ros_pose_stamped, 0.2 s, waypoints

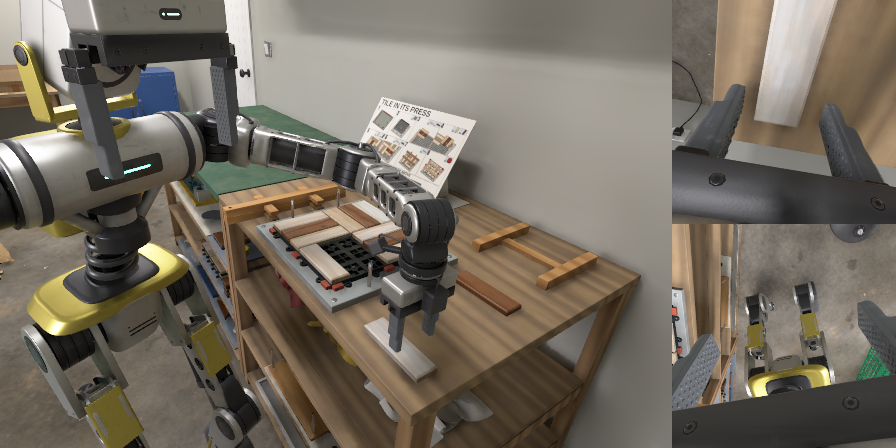R 394 -86 1258, 0 0 -100, 0 -100 0, 110. L 541 184 908, 0 0 -100, 38 92 0, 60. Base. Camera 718 -288 1364, -51 72 -46, 81 58 2
right_pose: {position: {x: 0.3939, y: -0.0864, z: 1.2577}, orientation: {x: -1.000, y: 0.001, z: -0.001, w: 0.000}}
right_gripper: {position: 0.1100}
left_pose: {position: {x: 0.5408, y: 0.1838, z: 0.9077}, orientation: {x: -0.195, y: -0.981, z: -0.002, w: 0.001}}
left_gripper: {position: 0.0601}
base: {forward: 0.0000, left: 0.0000, turn_left: 0.000}

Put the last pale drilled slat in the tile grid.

right_pose: {position: {x: 0.3942, y: -0.0863, z: 1.2576}, orientation: {x: -1.000, y: 0.001, z: 0.000, w: 0.000}}
left_pose: {position: {x: 0.5401, y: 0.1857, z: 0.8807}, orientation: {x: -0.188, y: -0.982, z: -0.002, w: 0.001}}
base: {forward: 0.0000, left: -0.0001, turn_left: 0.000}
